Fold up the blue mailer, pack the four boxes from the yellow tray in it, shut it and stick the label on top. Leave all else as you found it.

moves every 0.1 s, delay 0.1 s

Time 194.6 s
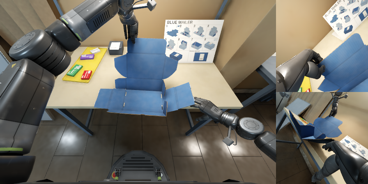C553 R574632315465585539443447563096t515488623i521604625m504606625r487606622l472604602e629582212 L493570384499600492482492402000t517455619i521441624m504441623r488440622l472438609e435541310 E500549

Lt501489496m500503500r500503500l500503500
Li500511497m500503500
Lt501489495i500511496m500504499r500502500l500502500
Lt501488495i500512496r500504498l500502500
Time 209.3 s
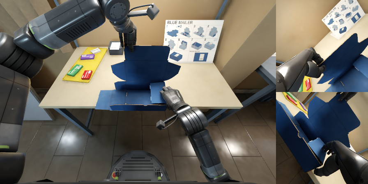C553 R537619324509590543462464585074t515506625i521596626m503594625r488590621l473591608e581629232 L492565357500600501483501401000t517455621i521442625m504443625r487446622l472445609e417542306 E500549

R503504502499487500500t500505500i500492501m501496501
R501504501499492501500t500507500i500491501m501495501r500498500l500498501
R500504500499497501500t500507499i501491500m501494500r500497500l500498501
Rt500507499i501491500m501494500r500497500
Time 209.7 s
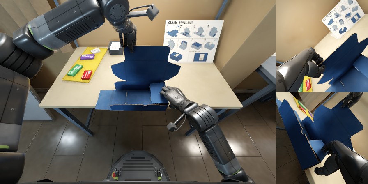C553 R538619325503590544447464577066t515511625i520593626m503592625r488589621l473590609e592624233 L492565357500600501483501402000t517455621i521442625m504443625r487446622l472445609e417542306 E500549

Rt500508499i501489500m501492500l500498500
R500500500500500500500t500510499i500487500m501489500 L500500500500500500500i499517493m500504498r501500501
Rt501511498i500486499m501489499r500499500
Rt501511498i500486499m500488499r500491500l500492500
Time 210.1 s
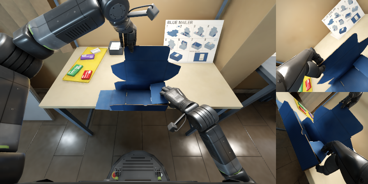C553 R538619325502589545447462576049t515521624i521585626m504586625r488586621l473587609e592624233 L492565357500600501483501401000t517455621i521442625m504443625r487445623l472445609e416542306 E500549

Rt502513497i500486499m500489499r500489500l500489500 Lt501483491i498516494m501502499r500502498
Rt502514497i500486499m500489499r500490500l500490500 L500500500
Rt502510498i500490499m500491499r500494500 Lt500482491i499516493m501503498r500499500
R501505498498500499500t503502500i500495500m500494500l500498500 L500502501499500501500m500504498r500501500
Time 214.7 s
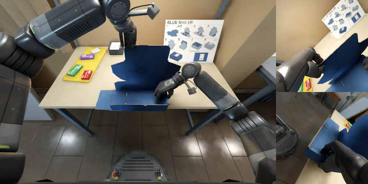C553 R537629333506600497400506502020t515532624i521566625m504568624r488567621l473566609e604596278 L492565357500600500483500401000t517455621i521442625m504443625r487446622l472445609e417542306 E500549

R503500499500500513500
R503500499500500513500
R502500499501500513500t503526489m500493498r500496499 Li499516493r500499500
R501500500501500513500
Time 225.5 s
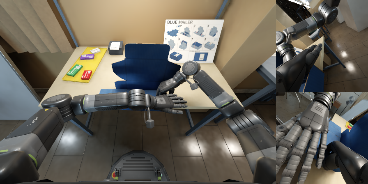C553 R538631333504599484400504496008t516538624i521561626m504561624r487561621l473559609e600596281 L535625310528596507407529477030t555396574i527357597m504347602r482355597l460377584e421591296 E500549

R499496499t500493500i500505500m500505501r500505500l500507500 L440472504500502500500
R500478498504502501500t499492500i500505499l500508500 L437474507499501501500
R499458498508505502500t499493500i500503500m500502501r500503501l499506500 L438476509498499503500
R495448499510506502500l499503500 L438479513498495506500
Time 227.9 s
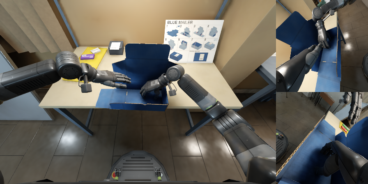C553 R517634339500600499400500507053t515512625i521579625m504580625r487581622l473584609e591601284 L467604328500600500415500447030t555396574i527357597m504347602r482355597l461377585e379559278 E500549

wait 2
Ri499505501m500503502
Ri499506501
Rt501501500m500504502 Lt500500501i500501502m500501502
Lt500505507i501508509m500521516r500509509l500501501
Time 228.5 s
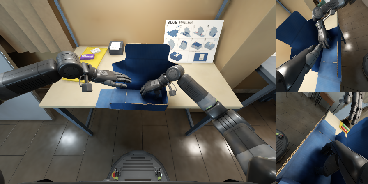C553 R517634339500600500400500507053t515512625i521580626m504580625r487581622l473584609e591601284 L467604328500600500415500447030t555396574i527357597m504347602r482355597l461377585e379559278 E500549

L500500501t496512514i502516514m501578521r503554524l502524516
Rm499504501 Lt488518517i502527520m501609484r506598501l511567513
Lt478520513i502521514m501588448r507594458l517582479
Ri500506500 Lt482514507i501513508m501540445r509554442l513559455
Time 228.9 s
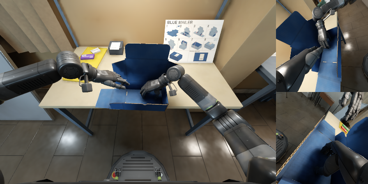C553 R517634339499600500400499507054t515512624i521581626m504581625r487581622l473584609e591601284 L467604328500600500415500447000t551407587i529372611m505421623r482409620l464404602e379559278 E500549

Rm499505501 Li500508504r504512458l508521457
Lt498503501i499506503r499501487l503501483
Ri500506499 Lt500502501m500499495r499499494l501499495
L494506496501504497500l501500497
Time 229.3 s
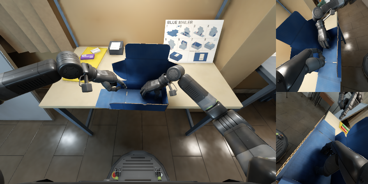C553 R517634339499600500400499507054t515512624i521581626m504581625r487581622l473584609e591601284 L467604328500600500415500447000t533421594i529388621m506461568r491463562l478463558e379559278 E500549

L484516488502511490500t500501500
Ri500498500 L475524481504517484500
Rt500502500i500499500m500503501 L472527479505519481500t499500500
Rt500506500i500496501m500500501 L472527480506519482500
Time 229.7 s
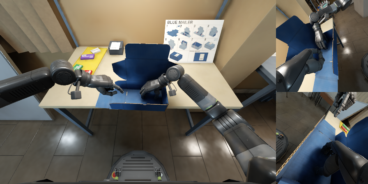C553 R517634339500600500400500507057t515511624i521586625m504580625r487581622l473584609e591601284 L461611322515599502409515461000t533422594i528390622m506460565r490462559l478463555e371563263 E500549

Rt500510499i500495500m500499500 L473528481506520482500e489516464
L476531486506520482500
Ri500495500 L482537494505519483500
L491538508504515486500
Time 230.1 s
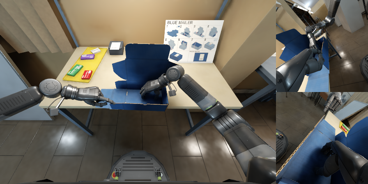C553 R517634339500600500400500508057t515511624i521586625m504580625r487581622l473584609e591601284 L452621316536593503408537484000t532422594i528390622m506460565r490462559l478463555e368568254 E500549

Rt501508500 L500533522502511491500
Rt501505500 L506522532501506495500
Rt500502500i500496500m500501500 L509510537
Rt500501500i500497500 L514502537e521509531
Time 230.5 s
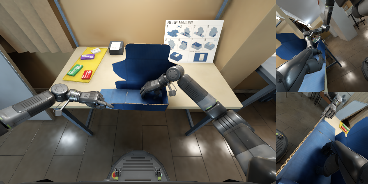C553 R517634339500600500400500508053t515515624i521585625m504579624r487581622l473584609e592601284 L452634324551586500414551500000t532422594i529390622m506460565r490462559l478463555e377583263 E500549

Rt500500501m500501501 L521498534
L529498527i499500500
Rt500500501i500498501 L535499519
Rt500499500 L539499508
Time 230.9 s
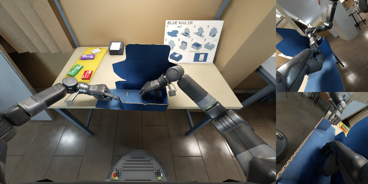C553 R517635339500600500400500508053t515514624i521585625m504579625r487581622l473584609e591601284 L458634335551586499414551501000t532422594i530391622m506460565r490462559l478463555e384585272 E500549

L539500496500500501500i499499499
Ri500499500m500502500 L535500486
L529500480e499501499
L520500482e496499497
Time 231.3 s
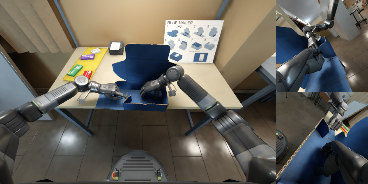C553 R517635339499600500400499508053t515514624i521584625m504579625r487581622l473584609e591602284 L474634334550587499413550501000t532422594i528391621m506460565r490462559l478463555e388587276 E500549

hold
hold
L501500500
hold
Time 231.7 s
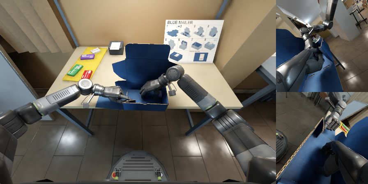C553 R517634339500600500400500508053t515514624i521585625m504580625r487581622l473584609e591601284 L478634330550587500413550501000t532422594i528391621m506460565r490462559l478463555e387587275 E500549

L498499502
L485498513
L470497523500501500500i501500500
L458497519
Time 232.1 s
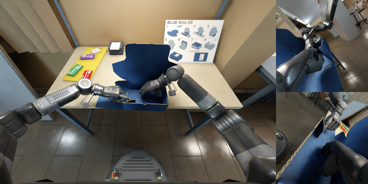C553 R517634339500600500400500508053t515515624i521585625m504580625r487581622l473584609e591601284 L476634332550587499413550500000t532422594i528390621m506460565r490462559l478463555e387587275 E500549

L452497509499500500500i501500500e488491491
L452500503498497500500e484490487
L454502506497493500500e487492487
L460505517494488500500e494497493
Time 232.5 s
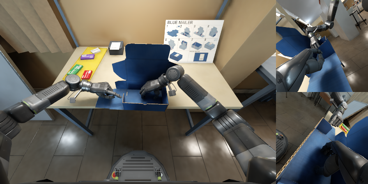C553 R517634339500600500400500508053t515514624i521585625m504580624r487581622l473584609e591601284 L456633337550586499414550498000t532422594i529390621m506460565r490462559l478463555e383584272 E500549

L466506529492484499500e502500502
L478507536491482500500
L489505537491482501500
L501503538491482502500
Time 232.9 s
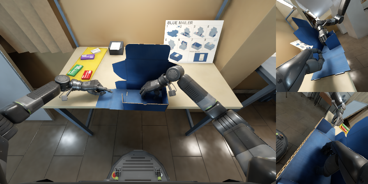C553 R517635339500600500400500508053t515514624i521584625m504580624r487581622l473584609e592602284 L444635346551586501416550478000t532422594i529390621m506460565r490462559l478463555e384584273 E500549

L511502537491483502500
L521501530492485502500
L526501521495489502500
L525501505499496499500e505501505
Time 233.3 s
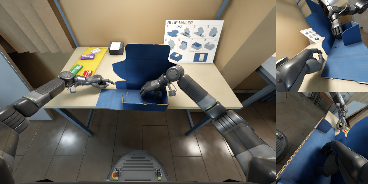C553 R517635339500600500400500508053t515514624i521585625m504580624r487581622l473584609e591602284 L447636360549587501423544453000t532422594i529390621m506460565r490462559l478463555e389585279 E500549

L520502492502503496500
L510502478503510495500
L504502470503514495500
L508502468502516497500e499510492
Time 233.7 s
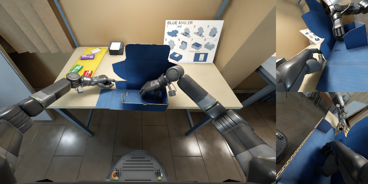C553 R517635339500600500400500508053t515514624i521585625m504580624r487581622l473584609e591601284 L454637358552585501424547455000t532422594i529390621m506460565r490462559l478463555e390586279 E500549

L519501471500516499500i500501501e504509498
L531500477500513500500e507507503
L537500485500508500500i501501501e508505506
L540500495e511505509
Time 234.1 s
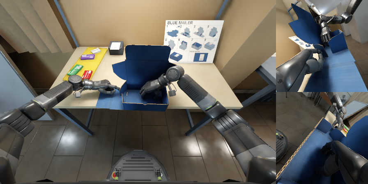C553 R517635339500600499400500508053t515514624i521584625m504580624r487581622l473584609e591601284 L461638347554584491418550471000t532422594i528391622m506460565r490462559l478463555e391589278 E500549

L540499504500499500500e514505511
L535499510500492500500i501499499e510504506
L527499511500487500500i501498499
L516500507500489500500
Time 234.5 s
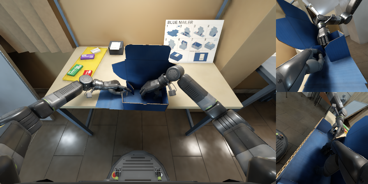C553 R517634339500600499400500508053t515514624i521585625m504580624r487581622l473584609e591601284 L477637347554584493419550468000t532422594i529392622m506460565r490462559l478463555e395591281 E500549

Li500497499
L501500501
hold
hold
L482498492500506500500
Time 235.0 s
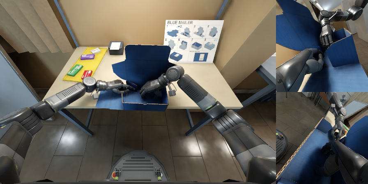C553 R517634339500600500400500508053t515514624i521585625m504580624r487581622l473584609e591601284 L479638349555584497422550463000t532422594i530390621m506460565r490462559l478463555e395592280 E500549

L464497485500510500500
L451497490500508500500i499499500
L450497498500503500500e484491490
L449496495502497500500i499501500e476489480
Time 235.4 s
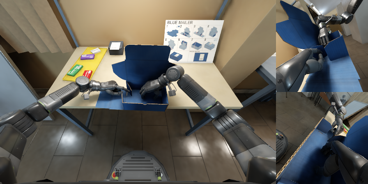C553 R517634339500600500400500508053t515514624i521585625m504580624r487581622l473584609e591601284 L468637345554584493419550470000t532422594i529389621m506460565r490462559l478463555e391591277 E500549

L451495485504491501500e466487465
L455496469507487501500i500501500e459485446
L460497459508484501500e459483434
L468501456508483500500e466482432
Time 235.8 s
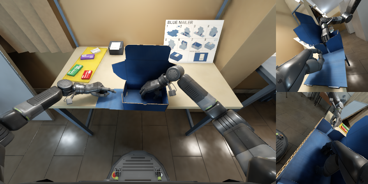C553 R517634339500600499400500508053t515514624i521585625m504580624r487581622l473584609e591601284 L448635339554584503422551465000t532422594i528390621m506460565r490462559l478463555e379586264 E500549

L475505458508483499500
L482506466507486499500
L488507475505489500500
L492507480503492500500
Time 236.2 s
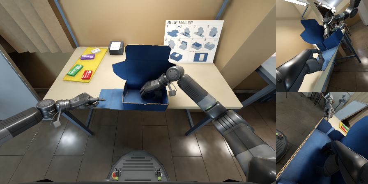C553 R517634340500600500400500508053t515514624i521584625m504580625r487581622l473584609e592602284 L437636323551582526432557454000t532422594i529390621m506460565r490462559l478463555e368577237 E500549

L492507481503492499500
L491510480504492499500
L490520477504490499500e512525454
L491529480504490500500e519534456
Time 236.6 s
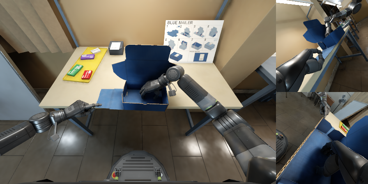C553 R517634339500600500400500508053t515514624i521585625m504580625r487581622l473584609e592602284 L434639316548580534437559450000t532422594i529390621m506460565r490462559l478463555e368579227 E500549

L496535493e524541473
L503529508e521537495
L507511519e513524509
L507492519e504509510
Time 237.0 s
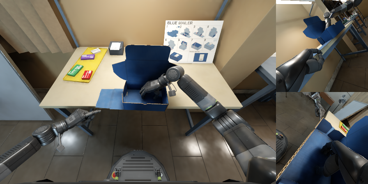C553 R517635340500600500400500508053t515514624i521585625m504580625r487581622l473584609e592602285 L431651313545579542442562447000t532422594i529390621m506460565r490462559l478463555e376593217 E500549

L505476514e497497504
L505468507e493490500
L509463508499500501500e491486503
L515461512498502502500e485476516
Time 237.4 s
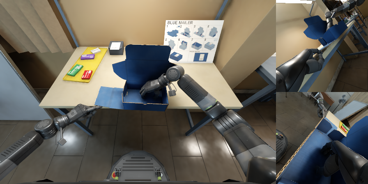C553 R517634340500600500400500508053t515514624i520585625m504580625r487581622l473584609e592601285 L434642318545579541441561447000t532422594i530391622m506460565r490462559l478463555e375592219 E500549

L521459514496505504500
L525460514494509507500i499497499
L525464515494512507500e487469544
L524469517495515507500e499491540
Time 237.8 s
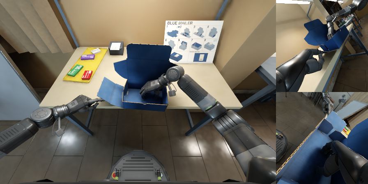C553 R518635340500600500400500508054t514514624i520584625m504580625r487581622l473584609e592602285 L441629322544583535435556449000t532422594i529392622m506460565r490462559l478463555e369582230 E500549

L525474518496517506500i500497499
L525477519497519504500
L526482519498520502500
L527485520499521500500
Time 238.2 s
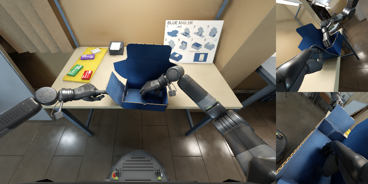C553 R517635340500600500400500508054t514514624i520584625m504580625r487581622l473584609e592602284 L450619328543588520420547462000t532422594i528390622m506460565r490462559l478463555e371582245 E500549

L529487521500520500500
L527489519500518500500
L517493511500511500500
hold
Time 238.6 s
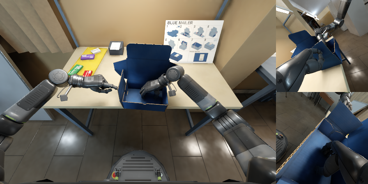C553 R517635339500600500400500508054t515514624i520584625m504580625r487581622l473584609e591601284 L460614335546588507413547485000t532422594i528390621m506460565r490462559l478463555e382591263 E500549

hold
L501499500i501499499
hold
Lt500501500i500501500
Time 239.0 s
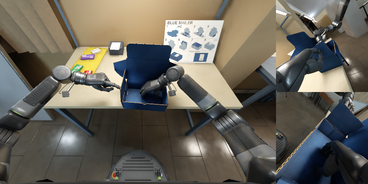C553 R517635340500600500400500508054t515514624i521584625m504580625r487581622l473584609e591602284 L462613336547588506412547488000t532422594i528389621m506460565r490462559l478463555e383591266 E500549

Lt500510511i499501501m500501506r500501502
Lt496535527i496504503m499496530r500504517l501504506
Lt490562531i496504503m499473553r498484551l500499532
Lt487569520i494504502m499441552r495446560l497472552
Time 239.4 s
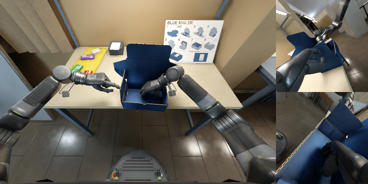C553 R517635340500600500400500508054t515514624i521584625m504580625r487581622l473584609e591602284 L462613336547588506413547488000t531440613i526392623m505461583r490466569l479466558e383591266 E500549

Lt486556505i497502501m499444531r497429543l492434541
Lt491536496i497500500r499444514
Li498499500m500481500l498459496
Lm500489500r501492498
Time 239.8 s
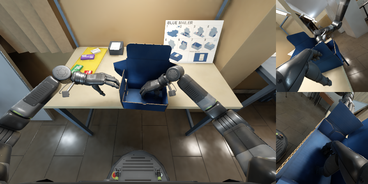C553 R517635340500600500400500508054t515514624i521584625m504580625r487581622l473584609e591602284 L462613336547588506413547488093t516507624i522395624m504403625r487398623l472406607e383591266 E500549

Lt499503499
Li499499499
hold
hold
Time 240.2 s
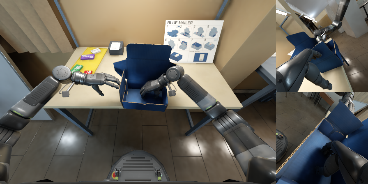C553 R517635340500600500400500508054t515514624i521584625m504580625r487581622l473584609e591602284 L462613336547588506413547488096t515512623i520397625m504394626r488393621l473398603e383591266 E500549

Li500496498
Li501494498
Li501493498
hold
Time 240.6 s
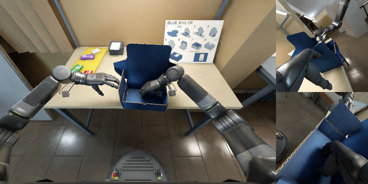C553 R517635340500600500400500508054t515514624i521584625m504580625r487581622l473584609e591601284 L462613336547588506413547488096t515512623i520395624m504394626r488393621l473398603e383591266 E500549

Li501495498
hold
Li501498499
hold
Li501500500
hold
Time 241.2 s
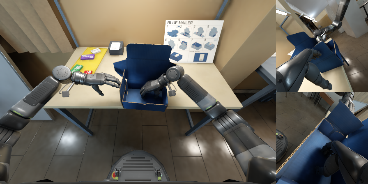C553 R517635340500600500400500508054t515514624i521584625m504580625r487581622l473584609e591602284 L462613336547588506413547488096t515512623i521393623m504394626r488393621l473398603e383591266 E500549

Li500501500
hold
Li500501500
Li500502501
Li500504501
Li500506502
Li500506502
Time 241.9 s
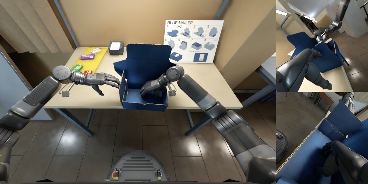C553 R517635340500600500400500508054t515514624i521584625m504580625r487581622l473584609e591602284 L462613336547588506413547488096t515512623i521397624m504394626r488393621l473398603e383591266 E500549

Li500505502
Li500500501
Li500495499
Li500494498
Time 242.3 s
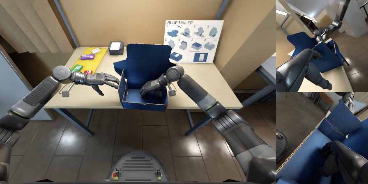C553 R517635340500600500400500508054t515514624i521584625m504580625r487581622l473584609e591602284 L462613336547588506413547488096t515512623i521400626m504394626r488393621l473398603e383591266 E500549

Li500495498
Li500496498
Li500494498
Li500493498
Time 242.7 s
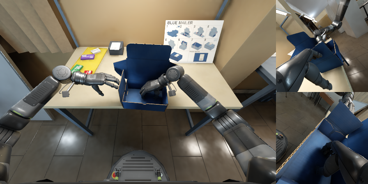C553 R517635340500600500400500508054t515514624i521584625m504580625r487581622l473584609e591602284 L462613336547588506413547488096t515512623i521399626m504394626r488393621l473398603e383591266 E500549

Li500493497
hold
hold
Li501495498
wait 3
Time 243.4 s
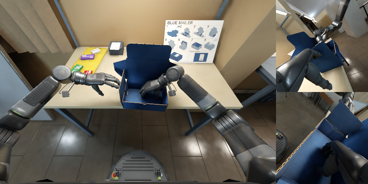C553 R517635340500600500400500508054t515514624i521584625m504580625r487581622l473584609e591601284 L462613336547588506413547488096t515512623i521394624m504394626r488393621l473398603e383591266 E500549

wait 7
Li500496498
hold
hold
hold
hold
L509500509499507496500t500496502i500501500m500502500r500503500l499499500
L517500517498514492500t500495502i500504501m500505500r500505500l499501501
L522500522497517490500i500503501
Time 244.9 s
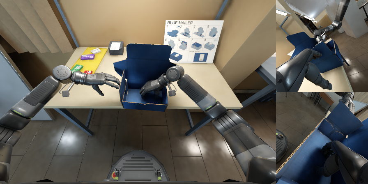C553 R517635340500600500400500508054t515514624i520584625m504580625r487581622l473584609e591602284 L462613337548588504413548490096t515512623i521396625m504394626r488394621l472398603e385592268 E500549

L522501520498516491500t500495501i500501500m500504500r500505500
L519502511500510494500i500499499m500504500
L516504503502503498500t500497500m500504500r500506500l501501501
L513506499503498500500t500497500i500493498m499502500r500504500
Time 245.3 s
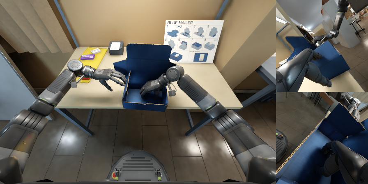C553 R517635339500600500400500508054t515514624i521584625m504580625r487581622l473584609e591601284 L470613343558581491419559507087t515505625i521404627m505402625r488400621l472399604e399595281 E500549

L513507498503497501500m499504500r500505500l501503502
L511508499503497503500t500497500i500492498l500504502
L509508499503497505500t500497499m499505500r500505500l500504502
L506509499504497506500e494498498
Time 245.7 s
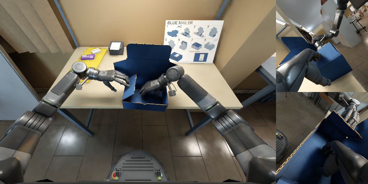C553 R517635340500600500400500508054t515514624i521584625m504580625r487581622l473584609e591602284 L475615343558582496419558507084t515501625i521398625m504406625r488406621l472403606e400597280 E500549

L505509499504497507500t500497500m500505501r500505500l500504502
L504509499504498507500t500495500m500506500r500504500l500504502
L503509499503498506500t500494500r500505500l500504502
L502509499503498506500m500505500r500504500l500504501
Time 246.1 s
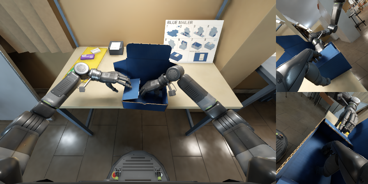C553 R517634339500600500400500508054t515514624i521584625m504581625r487581622l473584609e591601284 L477618343552585502415552508081t515498624i521396625m504408625r488411621l472407608e398596279 E500549

L502508499502498506500t500495500m500505500r500505500l500505501
L506507499502498505500t500495500m500501500r500504500l500505500
L511507499502499504500t500495500r500505500l500505500
L514507498502499503500t500496500r500504500l500504500
